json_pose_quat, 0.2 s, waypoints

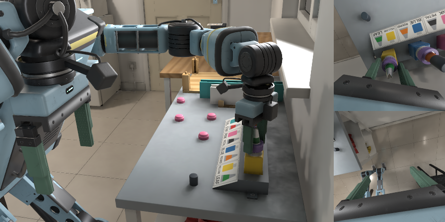R 340 -314 271, 0 0 -100, 0 -100 0, 110. L 611 50 109, 0 -1 -100, 51 86 -1, 48. Base. Camera 581 -666 515, -23 88 -41, 97 23 -5
{"right": {"position": [0.340, -0.314, 0.271], "rotation": [0.000, -1.000, 0.001, 0.000], "gripper": 0.110}, "left": {"position": [0.611, 0.050, 0.109], "rotation": [0.001, 0.265, 0.964, -0.004], "gripper": 0.048}, "base": [0.000, 0.000, 0.000]}

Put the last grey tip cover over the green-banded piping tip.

{"left": {"position": [0.611, 0.050, 0.116], "rotation": [0.001, 0.222, 0.975, -0.004]}}
